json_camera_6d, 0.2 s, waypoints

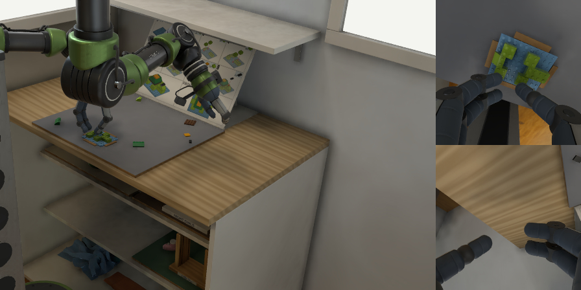R 10 -68 1519, 37 69 61, -44 -45 78, 35, tips 0 -27 129, 12 26 130, -12 26 130. L -351 -49 1618, -16 91 38, 92 28 -27, 15, tips 0 17 146, 12 -16 146, -12 -14 146. Base. Camera 779, 8 -88 -46
{"right": {"position": [0.010, -0.068, 1.519], "rotation": [-0.816, 0.561, -0.138, -0.441, -0.450, 0.777], "gripper": 0.035, "thumb": [0.000, -0.027, 0.129], "index": [0.012, 0.026, 0.130], "middle": [-0.012, 0.026, 0.130]}, "left": {"position": [-0.351, -0.049, 1.618], "rotation": [0.356, -0.307, 0.882, 0.920, 0.280, -0.274], "gripper": 0.015, "thumb": [0.000, 0.017, 0.146], "index": [0.012, -0.016, 0.146], "middle": [-0.012, -0.014, 0.146]}, "base": [0.000, 0.000, 0.000]}

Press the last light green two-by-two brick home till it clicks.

{"right": {"position": [0.010, -0.068, 1.519], "rotation": [-0.816, 0.561, -0.138, -0.441, -0.450, 0.777], "gripper": 0.036, "thumb": [0.000, -0.027, 0.129], "index": [0.012, 0.026, 0.130], "middle": [-0.012, 0.026, 0.131]}, "left": {"position": [-0.372, -0.059, 1.637], "rotation": [0.609, -0.319, 0.726, 0.787, 0.356, -0.504], "gripper": 0.015, "thumb": [0.000, 0.017, 0.146], "index": [0.012, -0.016, 0.146], "middle": [-0.012, -0.016, 0.146]}, "base": [0.000, 0.000, 0.000]}
